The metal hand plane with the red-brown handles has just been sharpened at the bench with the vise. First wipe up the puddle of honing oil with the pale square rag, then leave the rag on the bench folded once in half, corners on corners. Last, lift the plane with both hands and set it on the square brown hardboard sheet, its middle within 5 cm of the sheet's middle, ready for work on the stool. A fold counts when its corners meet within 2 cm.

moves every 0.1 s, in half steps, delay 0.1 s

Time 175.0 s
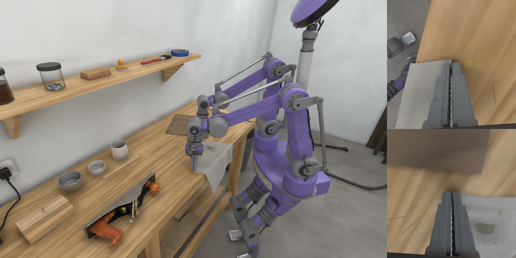C531 R514678522500600500598500482002e606569529 L502678454500600500402500517002e597575444

R453498509 L451500510
R451500510 L451500508
R451500510 L451500508
R451498508 L453500507
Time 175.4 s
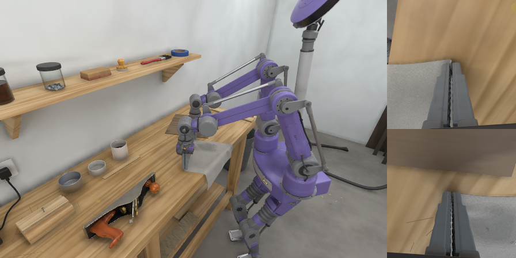C531 R505678524500600500598500483002e597570528 L493678456500600500402500517002e588579445

R453496507 L455496507
R458488507 L458488507
R462480506 L462480506
R468470506 L466470506
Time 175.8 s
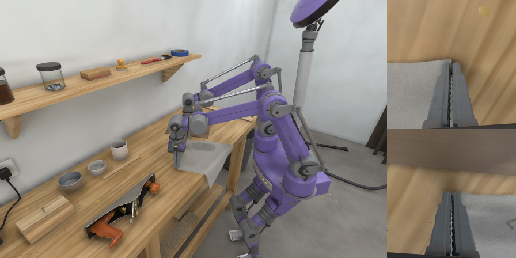C531 R495677526500600500598500483002e589572528 L483677458500600500402500517002e581584446

R472464505 L472464505
R474460505 L474460505
R474458505 L474458503
R474458505 L474458503
